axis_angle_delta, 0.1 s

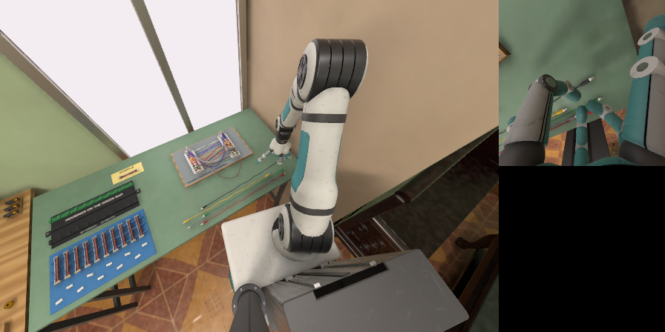R 471 -137 54, -1 0 -100, -94 -33 1, 16, tips 0 -16 133, 112 -37 130, 9 13 133, -10 13 133, -112 -36 130. Base. Camera 8 166 832, 50 -15 -85, -29 -96 0

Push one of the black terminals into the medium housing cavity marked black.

position: 0.0 0.0 -0.9; rotation: -0.05 0.12 -0.99 0.2; gripper: 1.6; thumb: 0.0 0.0 0.0; index: 0.0 0.0 0.0; middle: 0.1 0.0 0.0; ring: 0.0 0.0 0.0; little: 0.1 0.0 0.1
base: 0.0 0.0 0.0
